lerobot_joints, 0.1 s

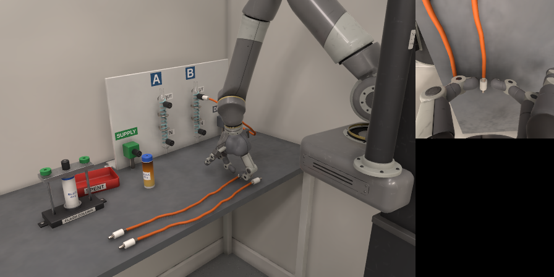R joints -25 37 0 126 -42 23 42, 468 132 21, 10 -17 -98, 98 21 7, 24, tips 0 -25 158, 30 125 157, 0 22 160, -30 121 160. Torso joints 783. Base. Camera -454 780 581, 81 -47 -35, -50 -86 -2
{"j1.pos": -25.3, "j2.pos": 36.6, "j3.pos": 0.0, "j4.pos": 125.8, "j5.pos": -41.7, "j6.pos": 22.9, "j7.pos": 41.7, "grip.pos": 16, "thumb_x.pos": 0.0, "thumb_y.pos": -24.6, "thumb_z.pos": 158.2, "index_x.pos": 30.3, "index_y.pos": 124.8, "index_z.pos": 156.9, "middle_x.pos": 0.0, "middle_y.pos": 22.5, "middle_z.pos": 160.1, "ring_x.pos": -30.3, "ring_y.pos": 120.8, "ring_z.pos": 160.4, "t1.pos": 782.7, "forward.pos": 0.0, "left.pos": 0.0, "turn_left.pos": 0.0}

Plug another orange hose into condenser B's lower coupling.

{"j1.pos": -26.6, "j2.pos": 38.8, "j3.pos": -1.4, "j4.pos": 125.4, "j5.pos": -42.0, "j6.pos": 20.7, "j7.pos": 43.7, "grip.pos": 11, "thumb_x.pos": 0.0, "thumb_y.pos": -21.0, "thumb_z.pos": 158.2, "index_x.pos": 30.3, "index_y.pos": 124.2, "index_z.pos": 157.3, "middle_x.pos": 0.0, "middle_y.pos": 17.5, "middle_z.pos": 160.1, "ring_x.pos": -30.3, "ring_y.pos": 125.0, "ring_z.pos": 156.4, "t1.pos": 782.7, "forward.pos": 0.1, "left.pos": 0.0, "turn_left.pos": 0.0}
